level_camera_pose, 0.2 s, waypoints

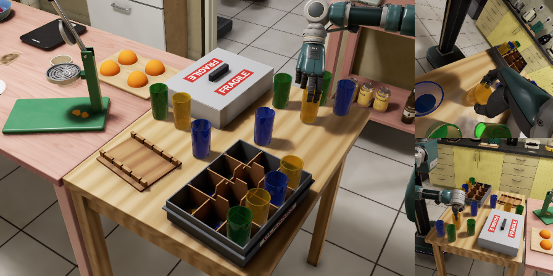R 300 731 1100, -1 100 0, -17 0 -98, 46, tips 15 15 124, 24 77 125, 6 76 125, -10 40 63, -21 39 57. Camera 832, 0 63 77, 100 0 0
R575683525499600500483500402046t500500500i500500500m500500500r500500500l500500500

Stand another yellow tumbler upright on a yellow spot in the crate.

R572677521499600500476500403031t500512498i500492499m500494498r500500497l501501498
